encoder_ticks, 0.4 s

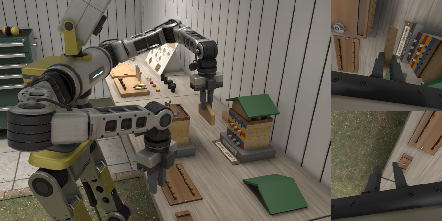R joints 111 62 -116 116 -84 80 75, 390 -270 132, 0 0 -100, 41 91 0, 26. L joints 112 33 -105 94 -75 85 -2, 476 135 209, 6 1 -100, 87 50 6, 13. Torso joints 437. Base. Camera 559 -944 666, -20 89 -41, 97 22 1
3315,2759,732,3371,1090,2957,2904,26,3318,2418,849,3112,1191,3011,2023,13,437,0,0,2048

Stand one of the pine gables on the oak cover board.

3315,2759,732,3371,1090,2957,2905,26,3413,2567,867,3416,1154,3034,2165,8,437,0,0,2048
